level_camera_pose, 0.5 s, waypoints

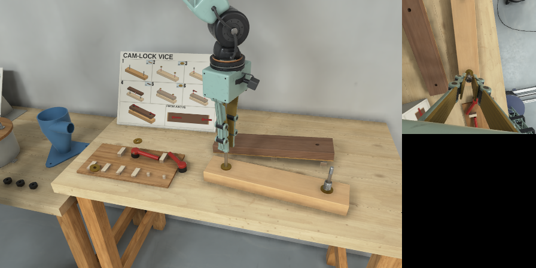R 54 532 767, -1 100 0, -58 0 -81, 19. Camera 1490, -2 55 84, 100 4 0
R514633442499600500442500419019

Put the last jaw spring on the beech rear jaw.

R513645442500600500442500419011
